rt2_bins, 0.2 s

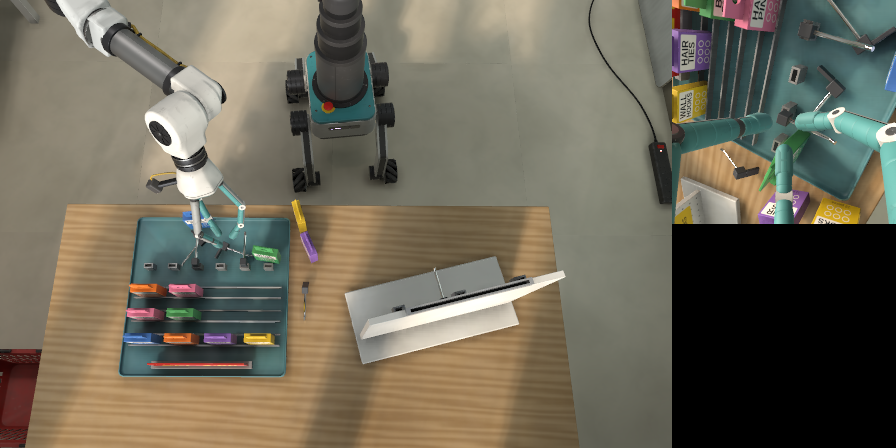R 683 -321 127, 44 7 -89, -84 37 -39, 23, tips 0 -18 200, 15 9 199, -15 9 200. Base. Camera 991 -115 1139, -30 3 -95, 10 100 0

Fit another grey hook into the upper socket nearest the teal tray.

0 135 95 115 103 119 149 220 128 128 128 128 128 128 128 128 128 128 128 128
